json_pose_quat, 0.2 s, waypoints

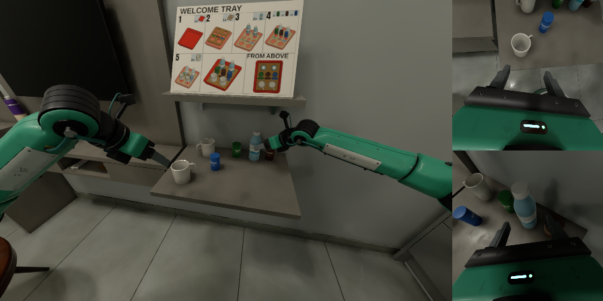R 744 -174 841, 67 44 -61, 55 -84 0, 79. L 505 210 933, 52 -25 -82, -42 -91 0, 74. Base. Head 0 32. Camera 144 0 1184, 85 0 -53, 0 -100 0
{"right": {"position": [0.744, -0.174, 0.841], "rotation": [0.126, -0.858, -0.258, -0.426], "gripper": 0.079}, "left": {"position": [0.505, 0.210, 0.933], "rotation": [0.067, 0.930, -0.207, 0.296], "gripper": 0.074}, "base": [0.000, 0.000, 0.000], "head": [-0.001, 0.551]}

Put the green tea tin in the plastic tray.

{"right": {"position": [0.767, -0.157, 0.832]}, "left": {"position": [0.520, 0.174, 0.924], "rotation": [0.066, 0.931, -0.203, 0.296]}}
